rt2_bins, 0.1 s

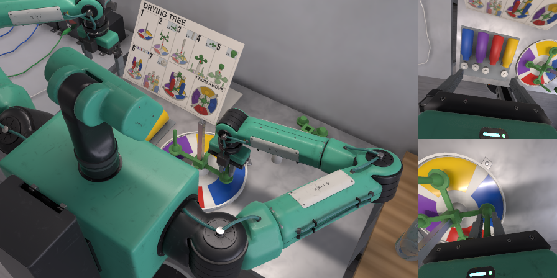R 427 -80 82, 0 0 -100, 2 -100 0, 22. L 423 357 284, 1 -1 -100, 2 -100 1, 110. Base. Camera -237 -396 1141, 54 31 -78, 54 -84 4

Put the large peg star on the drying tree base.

0 128 128 128 128 128 128 159 128 128 128 128 128 128 0 128 128 128
